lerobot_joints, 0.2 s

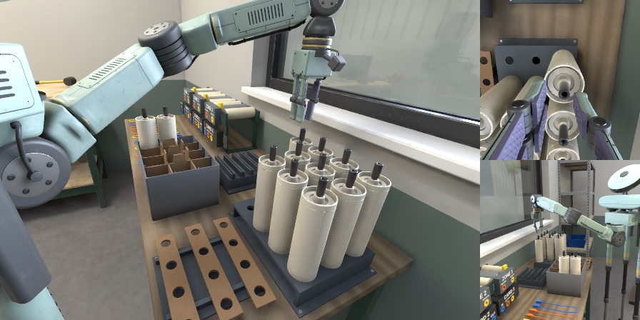R joints 14 118 86 63 66 106 58, 601 -445 260, 0 1 -100, 64 -77 -1, 28. Torso joints 604. Base. Camera -2 -407 403, 88 18 -44, 22 -97 5
{"j1.pos": 14.5, "j2.pos": 118.2, "j3.pos": 85.9, "j4.pos": 63.3, "j5.pos": 65.8, "j6.pos": 106.3, "j7.pos": 58.3, "grip.pos": 23, "t1.pos": 604.0, "forward.pos": 0.0, "left.pos": 0.0, "turn_left.pos": 0.0}

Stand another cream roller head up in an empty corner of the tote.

{"j1.pos": 14.5, "j2.pos": 117.2, "j3.pos": 86.3, "j4.pos": 64.3, "j5.pos": 66.4, "j6.pos": 104.7, "j7.pos": 57.7, "grip.pos": 23, "t1.pos": 604.0, "forward.pos": 0.0, "left.pos": 0.2, "turn_left.pos": 0.0}
